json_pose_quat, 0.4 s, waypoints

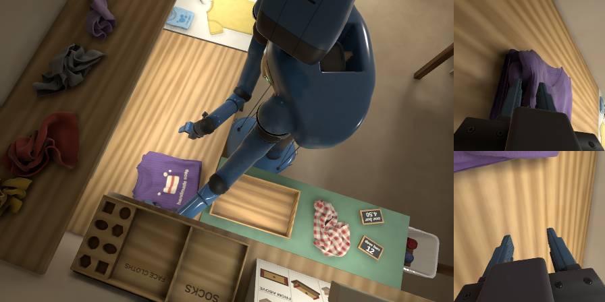R 465 99 135, 57 -14 -81, 79 -20 59, 56. L 650 472 95, 58 -56 -59, -9 -76 64, 26. Base. Camera 249 551 1398, 0 -27 -96, -100 0 0
{"right": {"position": [0.465, 0.099, 0.135], "rotation": [0.243, 0.750, 0.585, 0.190], "gripper": 0.056}, "left": {"position": [0.650, 0.472, 0.095], "rotation": [0.338, 0.889, 0.066, 0.301], "gripper": 0.026}, "base": [0.000, 0.000, 0.000]}

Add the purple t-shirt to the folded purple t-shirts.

{"right": {"position": [0.464, 0.099, 0.135]}, "left": {"position": [0.619, 0.490, 0.127], "rotation": [0.218, 0.934, 0.020, 0.283], "gripper": 0.052}}
